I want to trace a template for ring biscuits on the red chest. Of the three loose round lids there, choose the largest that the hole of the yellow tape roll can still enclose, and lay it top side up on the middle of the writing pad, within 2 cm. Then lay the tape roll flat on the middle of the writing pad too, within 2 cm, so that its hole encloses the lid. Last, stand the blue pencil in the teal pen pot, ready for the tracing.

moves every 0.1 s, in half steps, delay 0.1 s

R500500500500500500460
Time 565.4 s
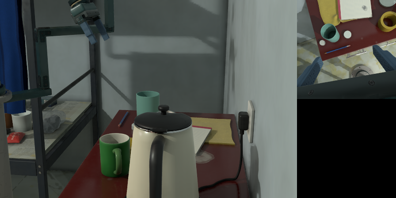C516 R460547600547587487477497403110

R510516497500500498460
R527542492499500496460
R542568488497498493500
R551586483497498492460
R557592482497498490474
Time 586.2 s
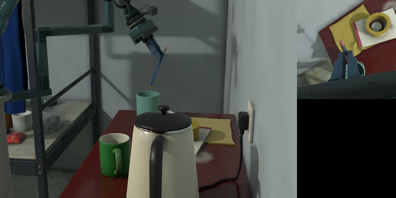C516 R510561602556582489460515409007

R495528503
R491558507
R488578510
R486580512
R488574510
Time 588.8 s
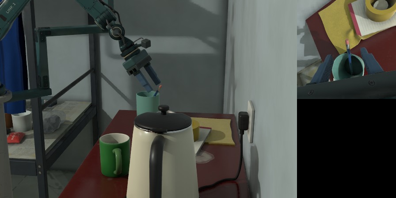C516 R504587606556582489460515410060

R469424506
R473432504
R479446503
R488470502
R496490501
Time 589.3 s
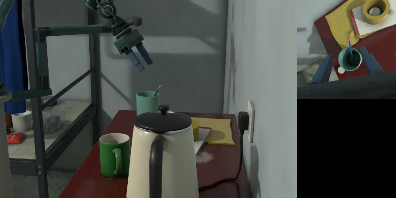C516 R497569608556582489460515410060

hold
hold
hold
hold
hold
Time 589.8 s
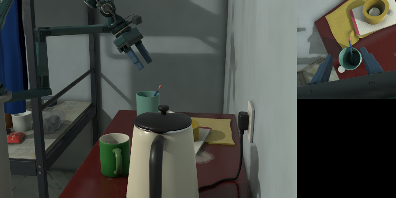C516 R497569608556582489460515410060

hold
hold
hold
hold
hold
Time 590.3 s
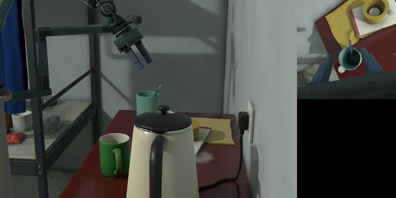C516 R497569608556582489460515410060

done
